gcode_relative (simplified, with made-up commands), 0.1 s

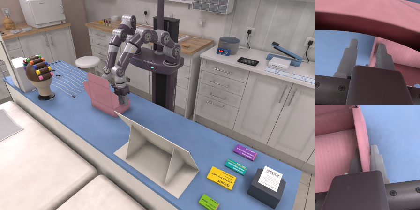R 544 -127 26, 58 -2 -82, -2 -100 1, 13. L 529 115 84, 2 11 -99, -1 -99 -11, 34. Base. Camera 1353 941 860, -68 -46 -57, -57 82 2

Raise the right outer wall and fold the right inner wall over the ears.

T1 G91 G1 X-0.2 Y-0.2 Z-1.1 A0.1 B0.0 C-0.2 S10.0
T2 G91 G1 X0.0 Y0.0 Z0.0 A0.0 B0.0 C0.0 S33.8
